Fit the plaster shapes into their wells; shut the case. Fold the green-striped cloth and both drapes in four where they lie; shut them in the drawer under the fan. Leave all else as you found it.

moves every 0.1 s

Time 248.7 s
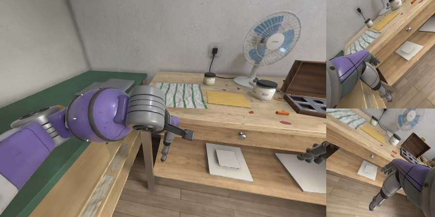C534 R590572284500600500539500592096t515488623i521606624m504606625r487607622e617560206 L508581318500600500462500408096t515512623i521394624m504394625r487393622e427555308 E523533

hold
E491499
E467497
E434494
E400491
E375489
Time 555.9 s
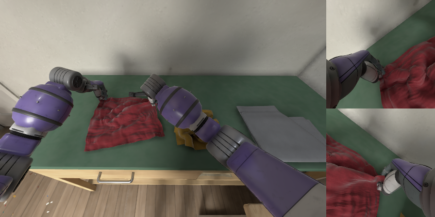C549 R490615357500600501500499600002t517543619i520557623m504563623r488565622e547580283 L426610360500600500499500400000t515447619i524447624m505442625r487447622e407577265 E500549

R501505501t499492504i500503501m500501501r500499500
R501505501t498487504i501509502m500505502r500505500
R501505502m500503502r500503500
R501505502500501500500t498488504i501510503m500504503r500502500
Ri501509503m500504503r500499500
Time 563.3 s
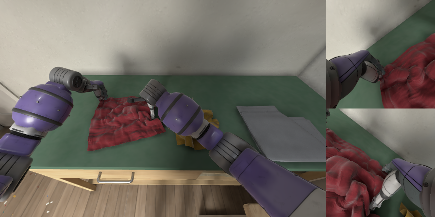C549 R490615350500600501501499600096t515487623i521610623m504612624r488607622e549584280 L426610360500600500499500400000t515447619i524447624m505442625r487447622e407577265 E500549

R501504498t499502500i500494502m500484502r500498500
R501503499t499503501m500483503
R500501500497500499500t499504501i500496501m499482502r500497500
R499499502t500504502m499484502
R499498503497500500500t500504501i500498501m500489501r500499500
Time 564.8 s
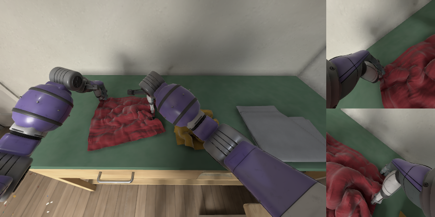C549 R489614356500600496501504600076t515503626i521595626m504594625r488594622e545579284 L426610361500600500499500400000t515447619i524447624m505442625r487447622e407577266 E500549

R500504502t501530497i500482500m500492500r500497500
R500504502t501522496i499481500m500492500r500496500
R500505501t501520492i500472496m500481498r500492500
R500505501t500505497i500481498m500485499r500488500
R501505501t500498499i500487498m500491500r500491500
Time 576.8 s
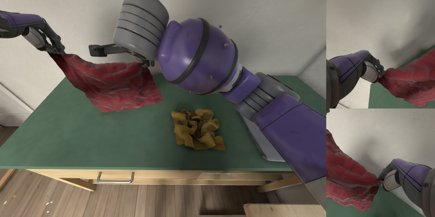C549 R486552341498594534491466594000t513550621i522557625m504554624r488550621e558549299 L421542342500594534499534406000t515447619i524447624m505442625r487447622e391559260 E500549

R500499499500499500500
hold
hold
hold
hold
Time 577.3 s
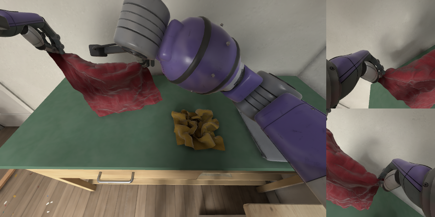C549 R486552341497594534490466594000t513550621i522557625m504554624r488550621e558548299 L421542342500594534499534406000t515447619i524447624m505442625r487447622e391559260 E500549

hold
hold
hold
hold
hold
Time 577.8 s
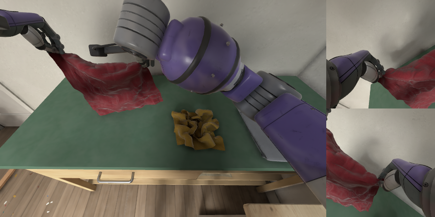C549 R486552341497594534490466594000t513550621i522557625m504554624r488550621e558548299 L421542342500594534499534406000t515447619i524447624m505442625r487447622e391559260 E500549

hold
hold
hold
hold
hold
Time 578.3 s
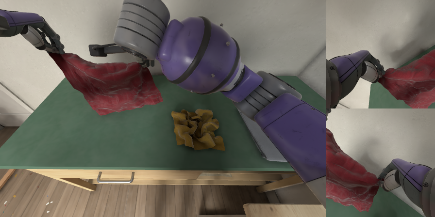C549 R486552341497594534490466594000t513550621i522557625m504554624r488550621e558548299 L421542342500594534499534406000t515447619i524447624m505442625r487447622e391559260 E500549

hold
hold
hold
hold
hold
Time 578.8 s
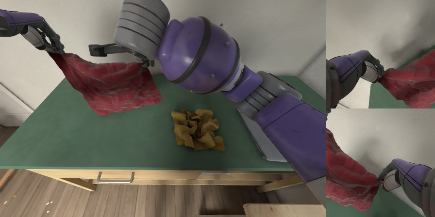C549 R486552341497594534490466594000t513550621i522557625m504554624r488550621e558548299 L421542342500594534499534406000t515447619i524447624m505442625r487447622e391559260 E500549

R499503503 L500500504
R499506507501501501500e504497501 L500501509
R498510511e506494501 L500501514
R498512513e504497500 L500501516
R498513513e502502499 L500501516501500500500
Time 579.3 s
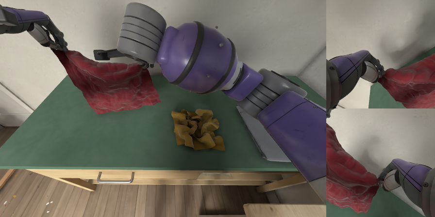C549 R485556346497594535491465593000t513550621i522557625m504554624r488550621e559547299 L421542348500594534499534406000t515447619i524447624m505442625r487447622e393558264 E500549

R498515513 L500504515
R498514513 L500505510
R497513511 L500507504
R498514507 L500510497499500499500
R498514502500500501500 L500511491
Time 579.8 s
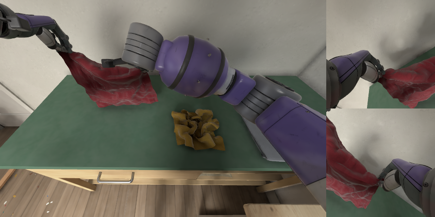C549 R484564351497594534491465593000t513550621i522557625m504554624r488550621e559550298 L421546350501594534499534406000t515447619i524447624m505442625r487447622e394560264 E500549

R499515496499500501500 L500512488499500500500
R500515491 L500512487
R500513488499500500500 L500511486498500500500
R500512486498500499500 L500510485497500500500
R500511485 L500509485
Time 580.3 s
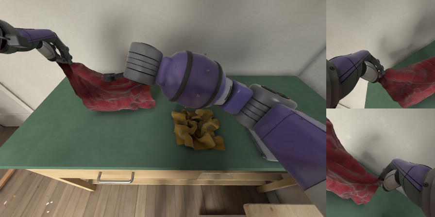C549 R484571345497595532491468594000t513550621i522557625m504554624r488550621e560555296 L421552343500595531499531405000t515447619i524447624m505442625r487447622e391563258 E500549

R500511484498500500500e502504498 L500509484498500500500
R500510484498500500500 L500508485498500500500
R500509483497500500500 L500509485497500500500
R499510483497500500500 L500510485497500500500
R499510484498500499500 L499510485497500500500
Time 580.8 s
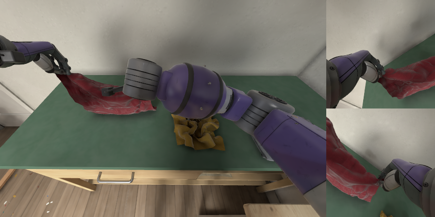C549 R484576336497596528491471595000t513550621i522557625m504554624r488550621e560558295 L421557334500596527499527404000t515447619i524447624m505442625r487447622e389564250 E500549

R499511484498500499500 L499510485497500500500
R500511485497500500500 L500510486497500500500
R500511485497500500500 L501511486497500500500
R500511485497500499500 L500511486497500500500
R500511484497500499500 L500511485497500500500
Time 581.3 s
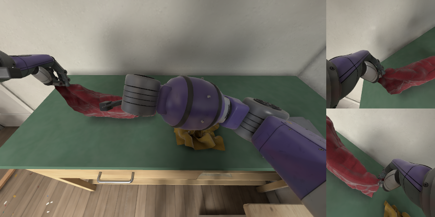C549 R484582328498597524491476597000t513550621i522557625m504554624r488550621e560563293 L421562327500597523499523403000t515447619i524447624m505442625r487447622e387566243 E500549

R500511485496500500500 L499510486497500500500
R500512485496500500500e500505498 L500511486497500500500
R500511485497500500500 L500511486497500500500
R500511485497500499500 L500511486497500500500
R499511484497500499500 L500510486497500500500
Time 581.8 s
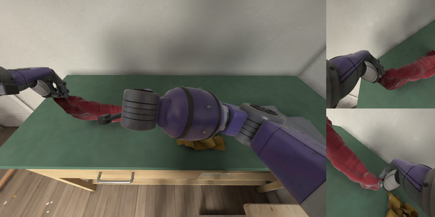C549 R484588320498598518491482598000t513550620i522557625m504554624r488550621e560566292 L421568319500598518499518402000t515447619i524447624m505442625r487447622e387569237 E500549

R499512484497500500500 L500511486497500500500
R500512485497500500500 L500512486496500500500
R500513486497500499500 L500512486496500500500
R500512487497500499500 L500511487497500500500
R500513486497500500500 L500512487497500500500
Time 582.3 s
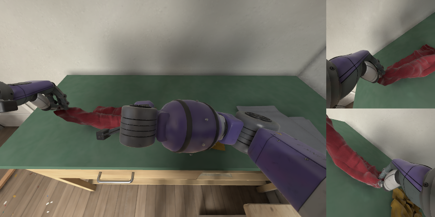C549 R483594312499599513491487599000t513550620i522557625m504554624r488550621e559571289 L421574311501599512499512401000t515447619i524447624m505442625r487447622e388572230 E500549

R500513486497500500500 L500512487497500500500
R500513486497500500500 L500512487497500500500
R500513486496500500500e499506496 L500513487497500501500
R500513486496500499500e500505496 L499513487497500501500
R500513487497500499500e499506495 L500512488497500500500
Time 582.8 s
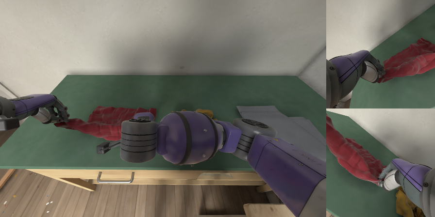C549 R483601304499600507491493599000t513550620i522557625m504554624r488550621e559575286 L421581304500600507499507400000t515447619i524447624m505442625r487447622e390576223 E500549

R499512488497500500500e499507495 L500510489497500500500
R500510490 L500509490497500500500
R500507492498500500500 L500507492
R500504494 L500504495499500500500
L500503498
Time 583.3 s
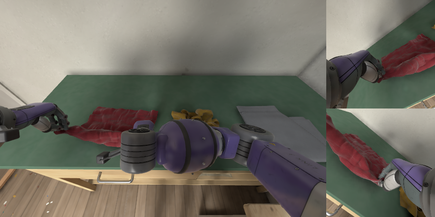C549 R483605300499600504491496600000t513550620i522557625m504554624r488550621e558578284 L421584300500600504499504400000t515447619i524447624m505442625r487447622e392578219 E500549

R500501499
L500500500
hold
R500500501 L500500501
R500500502 L500502504500501500500
R500500504499501500500 L501504508499502500500
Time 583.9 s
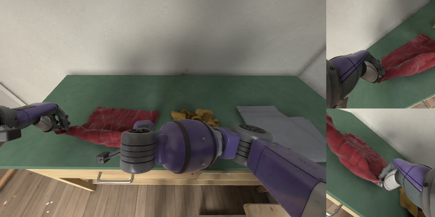C549 R483606300499600503491497600000t513550620i522557625m504554624r488550621e558578284 L421585301500600503498503400000t515447619i524447624m505442625r487447622e392578219 E500549

R501500506499502500500 L501505513499502500500
R501500507499503500500 L501507517499503500500
R501500507499503500500 L501507519499503500500
R501501507499503500500 L501507519499503500500
R501501508499503500500 L500508518499503500500
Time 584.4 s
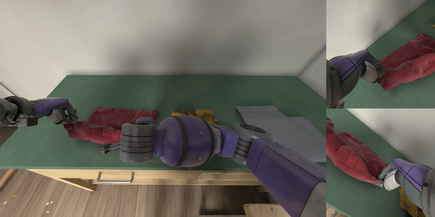C549 R484606304500600501496499600000t513550620i522557625m504554624r488550621e558577284 L422588310500600501493501400000t515447619i524447624m505442625r487447622e390576226 E500549

R501501508499502500500 L501508518499503500500
R501500507499502500500 L501509518
R502501507 L502510517
R501501507 L502510516
R501501508 L501510517
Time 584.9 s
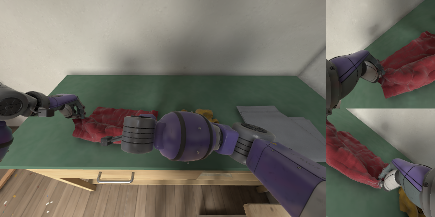C549 R484606308500600500499500600000t513550620i522557625m504554624r488550621e558577285 L422594319500600500491500400000t515447619i524447624m505442625r487447622e391576233 E500549

R501501508 L501510517
R501502507 L501511516
R501502507 L502510517
R502502507 L502510516
R501502507 L501511516
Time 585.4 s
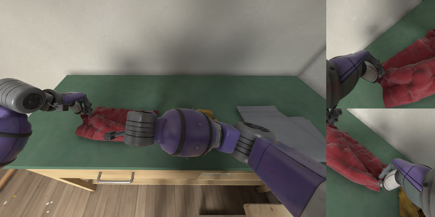C549 R485607311500600500499500600000t513550620i522557625m504554624r488550621e559577285 L423599328500600499491499400000t515447619i524447624m505442625r487447622e394578239 E500549

R501503507 L501511516
R501503506e501496503 L501511516
R501503506e501496503 L502511516
R501503507 L502512516
R501502507 L502512516
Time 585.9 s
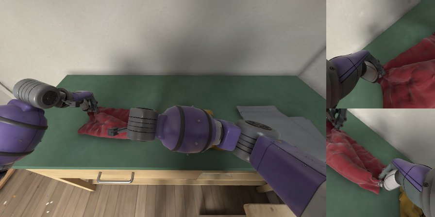C549 R486609315500600500499500600000t513550620i522557625m504554624r488550621e561575286 L424605337500600499491499400000t515447619i524447624m505442625r487447622e398580245 E500549

R501503507 L501512516
R500503506 L501511515
R501503506 L501510514
R501503505 L501509511
R501502504 L501507508
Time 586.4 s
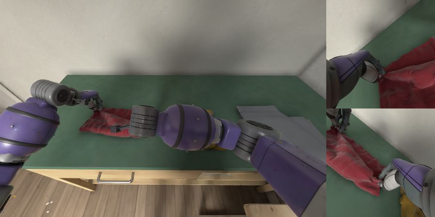C549 R486610318500600500498500600000t513550620i522557625m504554624r488550621e561575285 L425611344500600500491500400000t515447619i524447624m505442625r487447622e402582250 E500549

R500501502 L500505506
R500501501
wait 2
L500500500
hold
R500500500499501499500t504512494i498485494m500496498r500502500
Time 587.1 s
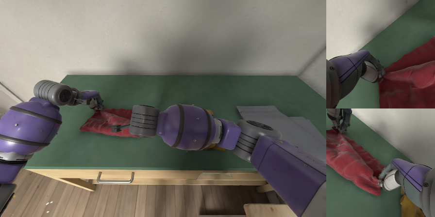C549 R486610318500600500498500600000t513550620i522557625m504554624r488550621e561575285 L424611345500600500491500400000t515447619i524447624m505442625r487447622e403582251 E500549

Rt503497501i499494498m500501500r500506500
R500499501t502485504i500502500m500506501r500508500
R500500502i500501500m500504501
R500500503t503480504i500506500m500509501r500508500
R500499503t501491501i500503500m500504501r500503500
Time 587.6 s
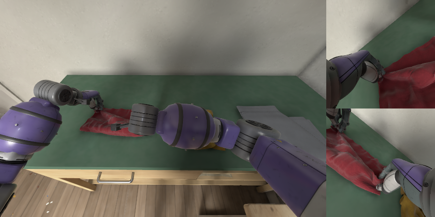C549 R486610319501600499499501600009t515535624i521559625m504559625r488559621e560575286 L425611345500600500491500400000t515447619i524447624m505442625r487447622e403582251 E500549

R499498503t500492500i500507500m500507500r500507500
R499498503t499500500i500502500m500501500r500502500
R500498503t500495500i500506500m500506500r500507500
R500497503t500499500i500502500m500502500r500502500
R501495504t500493500i500507500m500507500r500507500
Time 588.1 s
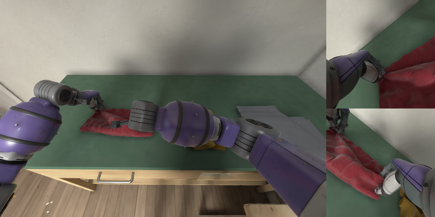C549 R486609321501600499499501600025t515527625i521566625m504567626r488567621e560574286 L425611345500600500491500400000t515447619i524447624m505442625r487447622e403582251 E500549

R501492504t500499500i500501500m500501500r500501500
R501489505t500494500i500506500m500506500r500506500
R501487505t500499500i500501500m500501500r500501500
R502484507t500495500i500505500m500505500r500505500
R502482508
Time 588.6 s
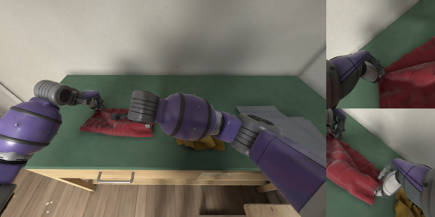C549 R487603323500600499499501600034t515522625i521571625m504572626r488572622e560572288 L425611345500600500491500400000t515447619i524447624m505442625r487447622e403582251 E500549

R502482510e501487507
R502483511
R503486510
R502491508
R501494505
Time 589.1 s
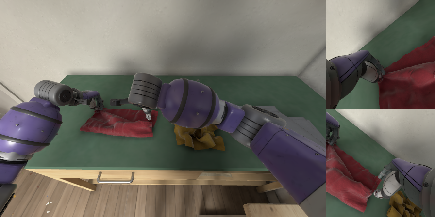C549 R488596329501600499499501600040t515520625i521574625m504574626r488575622e560567291 L424612345500600500491500400000t515447619i524447624m505442625r487447622e403582251 E500549

R500498502
hold
hold
R497501501500496500500t500501500i500499500m500499500r500499500
R494502502500492500500t500503500i500497500m500497500r500497500
